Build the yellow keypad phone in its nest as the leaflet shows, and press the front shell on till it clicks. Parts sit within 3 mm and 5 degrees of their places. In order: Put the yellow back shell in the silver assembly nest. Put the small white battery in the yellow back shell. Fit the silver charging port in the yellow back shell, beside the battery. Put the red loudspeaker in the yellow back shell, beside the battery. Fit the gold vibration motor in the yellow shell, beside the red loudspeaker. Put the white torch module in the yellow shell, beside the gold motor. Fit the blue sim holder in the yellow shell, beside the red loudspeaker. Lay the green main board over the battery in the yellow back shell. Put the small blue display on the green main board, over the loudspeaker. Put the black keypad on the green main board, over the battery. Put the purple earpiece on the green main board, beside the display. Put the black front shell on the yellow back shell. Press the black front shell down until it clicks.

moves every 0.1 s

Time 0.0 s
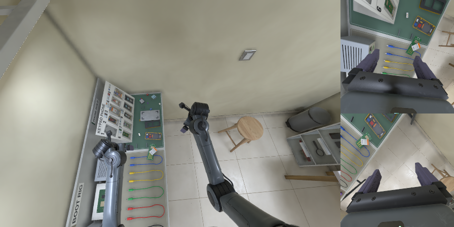C565 R528685318483599502552507585094e554649231 L432700283509599513598489517094e449652193 E495565

hold
B500499502
B500497507
B500494513
B500490520
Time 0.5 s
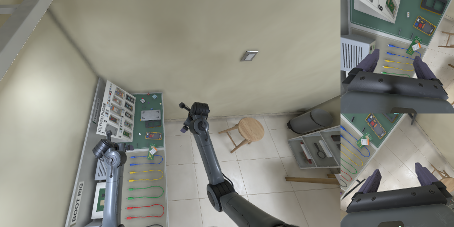C565 R527685319483599502552507585094e554649231 L431700282509599513598489517094e449652193 E495565

B500487527
B500484534
B500481540
B500479546
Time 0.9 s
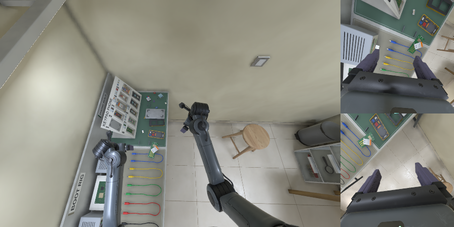C565 R521681319483599502552507585094e548644233 L425695283509599513598489517094e443647193 E495565

B500476551
B500474556
B500471561
B500469565
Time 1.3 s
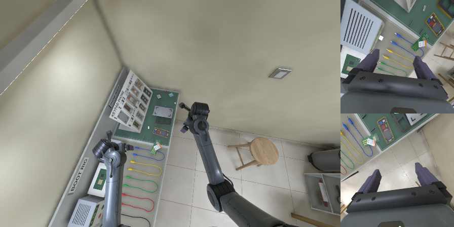C565 R520681320483599502550507586094e548644233 L424695282509599514598489519094e444647193 E495565

B501467569
B501466573
B501465576
B501463579
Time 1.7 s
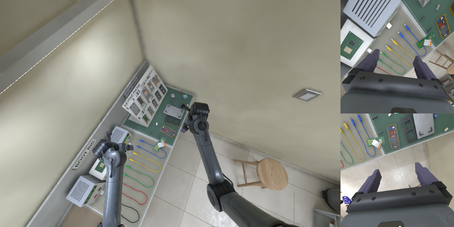C565 R523687318483599502550507586094e551650232 L427701280509599514597489519094e447653191 E495565

B502462581
B502462582
B501461582
B501461583
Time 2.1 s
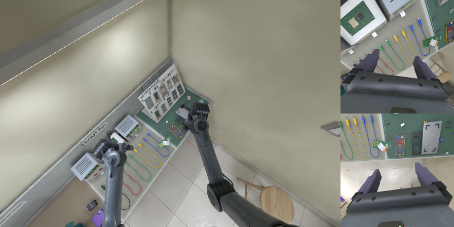C565 R524685319483599501548507587094e555648233 L430700279509599514597489521094e452651190 E495565

B501461583
B502462582
B502462580
B501463578
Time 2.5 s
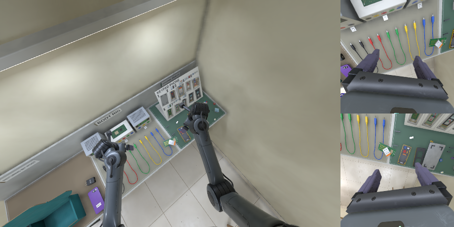C564 R526689321483599502550507586094e555652234 L431703282509599514597489520094e451655193 E495565

B501465576
B501466573
B501467570
B501469566
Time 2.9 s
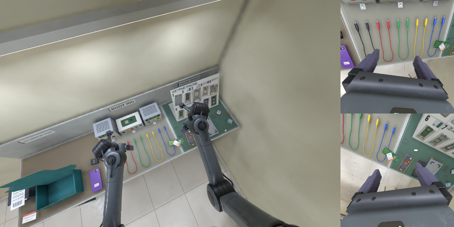C565 R520682321483599502550507586094e549646234 L425697283509599514598489519094e444649194 E495565

B500472561
B500474556
B500476551
B500478546
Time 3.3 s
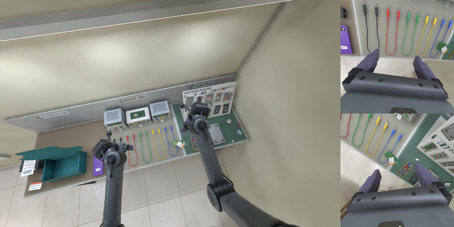C565 R521682320483599502553507585094e548646234 L425697285509599513598489516094e444648194 E495565

B500481540
B500484534
B500487527
B500491521
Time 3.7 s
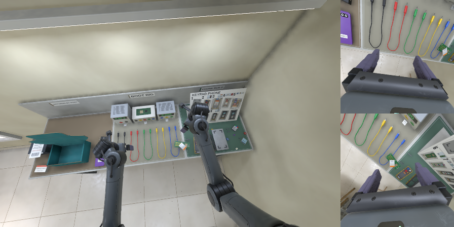C565 R521684321483599502551507586094e549647234 L425699283509599514598489518094e444650194 E495565

B500494514
B500497507
hold
hold
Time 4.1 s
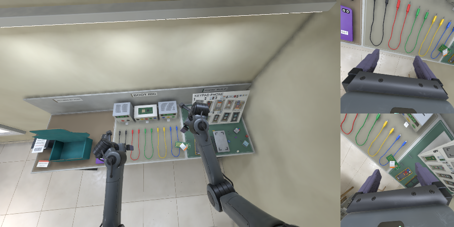C565 R521684320483599502552507585094e548647233 L425699284509599513598489518094e443650194 E495565

hold
hold
R500499500e501504501 L500499500e495504499
Re502508503 Le489509498
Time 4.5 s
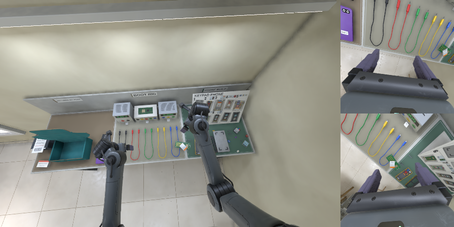C565 R521684320483599502552507585094e549647233 L425698284509599513598489518094e443651194 E495565

Re503512504 Le485513498
Re503515505 Le483515499
Re503517506 Le481517499
Re503517506 Le481518500
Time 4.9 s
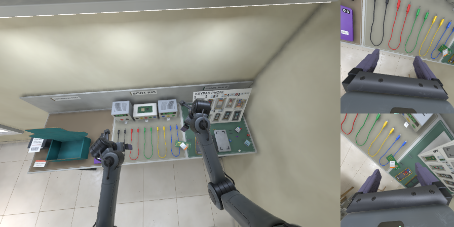C565 R523679315483599503553507585094e551649230 L427694279509599513598489517094e436653189 E495565

Re503517507 Le482518501
Re503516507 Le484517502
Re502514506 Le487515502
R500500500e501511505 L500500500e490512502
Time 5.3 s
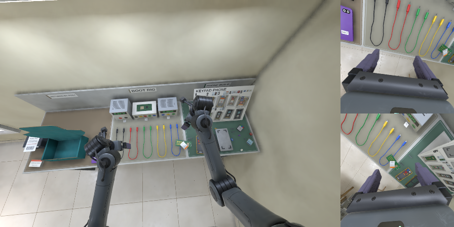C565 R524675318483599503553507585094e552652236 L427689283509599513598489517094e429655193 E495565

R500501500e501508503 L500501500e493508502
Re500504502 Le497504501
hold
hold
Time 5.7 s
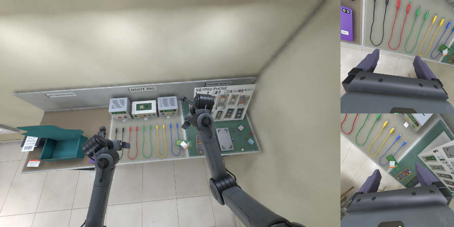C565 R523668314483599503553507584094e552648232 L426683279509599513598489516094e426652190 E495565

E498500
E481501
E452502
E420503
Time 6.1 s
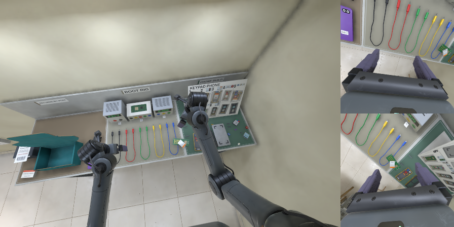C565 R519670319483599501546507588094e554649239 L426685276508599514596489524094e433653186 E489565

E397503
E393503
E409503
E441502
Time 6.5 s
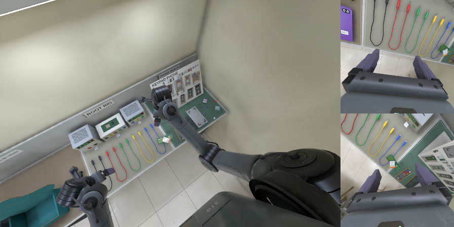C565 R479670323484599494505507600094e544649265 L412685245502599516578489562094e455653167 E464566

hold
hold
hold
hold
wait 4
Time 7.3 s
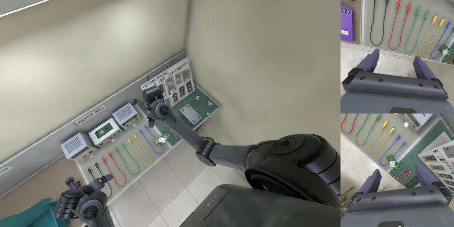C565 R470670321485599492495507600094e541649270 L411685236500599516571489569094e462653163 E460566

R500501501501498500500
R501501503503496500500
R502501504504493500500
R502502505505491500500e506501505
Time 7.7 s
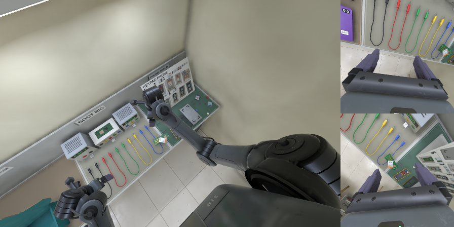C565 R470670321485599495491504599094e542649270 L411685236500599516571489569094e462653163 E460566

R502503506506489500500e509501507
R502503507508486500500e510501506
R503504508509484499500e510501506
R503504509510482498500e512501507
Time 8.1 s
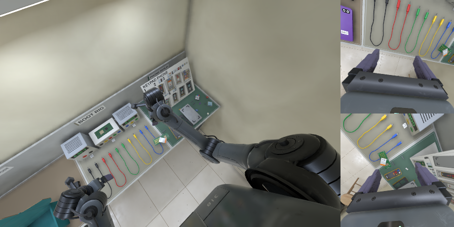C565 R472671325486599503469492595094e546650273 L411685236500599516571489569094e462653163 E460566

R503504510511479498500e513501508
R504505510511477498500e515500508
R505505511512475496500e516500509
R505505511514473495500e518500510
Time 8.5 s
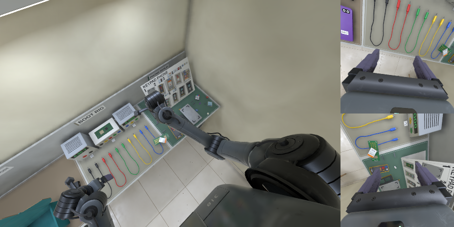C565 R473673329487598516438479575094e552650277 L411685236500599516571489569094e462653163 E460566

R505505510514471494500e519499510
R506506510514469493500e520498511
R506506510515468491500e521497511
R506507509515466489500e522497511
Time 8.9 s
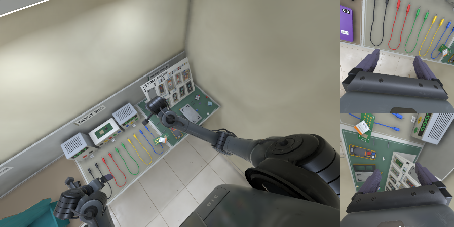C565 R476676334487594532409476533094e561649281 L411684236500599516571489569094e462653163 E460566

R507507508515465488500e522496512
R508508507515464486500e524495512
R509509506516463485500e524493512
R510509505516462484500e525492512
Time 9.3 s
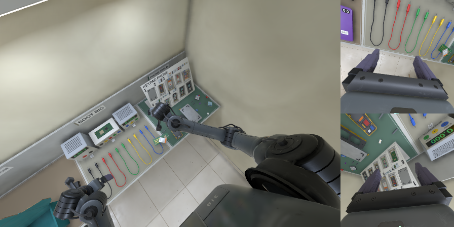C565 R479679337485588545403496476094e571647287 L411684236500599516571489569094e462653163 E460566

R511509503516462482500e525491512 L500500500
R512510502516462480500e525490512
R513511501516462479500e525489511
R514512499515462478500e525488511
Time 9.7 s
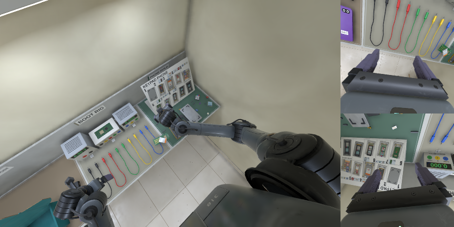C565 R484684338480580556436533430094e583642292 L411684236500599516571489569094e462653163 E460566

R515512497515463478500e525486510
R516512497516463478500e524485510
R518512496516464477500e523485509
R520513494515465477500e523485509
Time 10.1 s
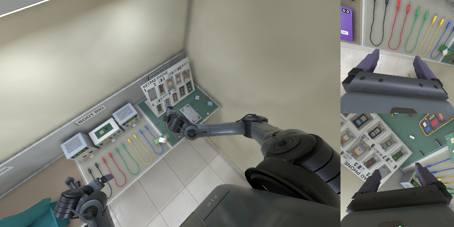C565 R492689336474574561497563422094e593636296 L411685236500599516571489569094e462653163 E460566

R520512493514465477500e523483508
R521512493514466477500e521483508
R522512492514468478500e519482508
R523511491514469479500e519482507
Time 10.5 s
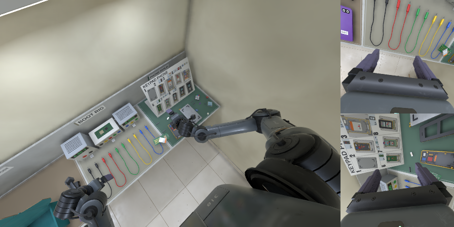C565 R501695333467572562555567451094e603628300 L411684236500599516571489569094e462653163 E460566

R524510491513470479500e518482506
R524510492512471480500e517482506
R523509492512473481500e515482505
R524508491512475482500e513483504
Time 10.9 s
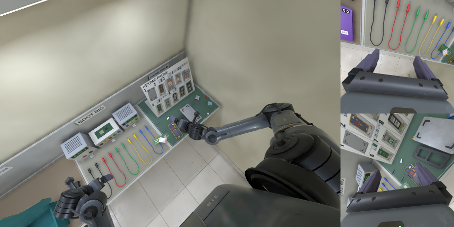C565 R512699329462571560586550495094e610620302 L411684237500599516571489569094e462652163 E460566

R523507491510476484500e513483504
R522506492509478485500
R521505493509480486500
R519504493508481487500
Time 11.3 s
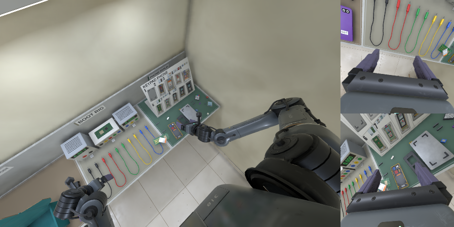C565 R520701326459571557591530528094e616613304 L411684236500599516571489569094e462653163 E460566

R518503493507483489500
R517503494507485491500
R514503494506487492500
R512502496504490493500
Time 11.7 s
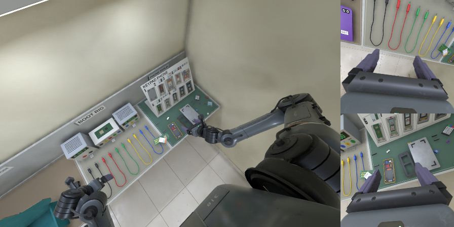C565 R529703323457572554583509555094e619608305 L411684236500599516571489569094e462653163 E460566

R510501497503492494500
R508500497503493496500
R505501498502496497500
R503501499501498498500
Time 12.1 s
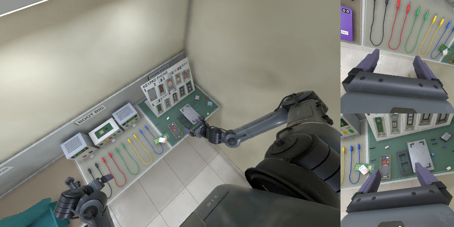C565 R532703321457573553578501563094e620605305 L411684236500599516571489569094e462653163 E460566

hold
hold
hold
R500499500
Re501501502 L500499500e496504498
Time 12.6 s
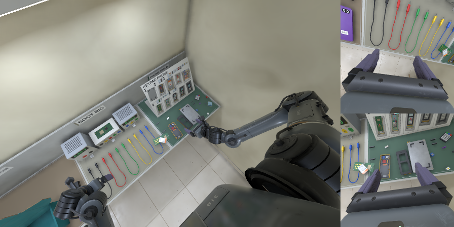C565 R533703321457573553577500564094e620605305 L411684236500599516571489569094e462653163 E460566

Re502503503 Le492508497
Re503504503 Le489512496
Re504504503 Le488514497
Re504505503 Le488515497
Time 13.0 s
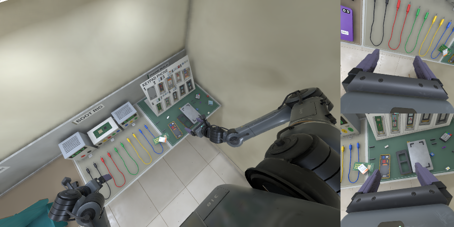C566 R536696319457573553577500564094e625600304 L414677234500599516571489569094e461650159 E460566

Re504505503 Le488515498
Re503505502 L500500500e489514499
R499500500e503504502 Le497513502
Re502503501 Le510513508
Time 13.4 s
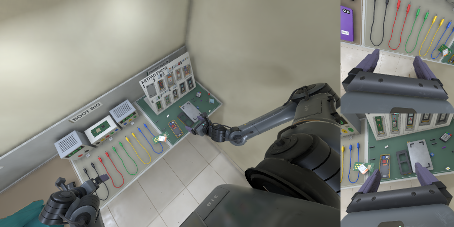C566 R533690320457573553577500564094e623595306 L411671235500599516571489569094e455650159 E460566

R500501501 L501501501e514510509
Le508504504
R500500500
L499500499
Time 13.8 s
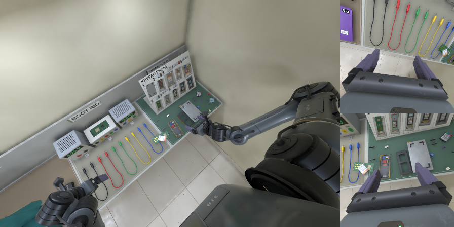C566 R538685317456573552577500564094e629591304 L417666231500599516571489570094e464648158 E460566

hold
hold
R496503500500500500472
R492507501499501499500
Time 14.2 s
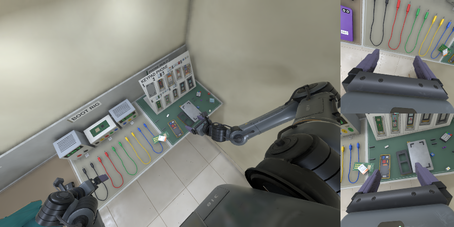C566 R537686317456573552577500564094e628592303 L417666231500599516571489570094e464648158 E460566

R485512502498502498500
R478518502497503498500
R471525502496504497500
R467528503496505497500
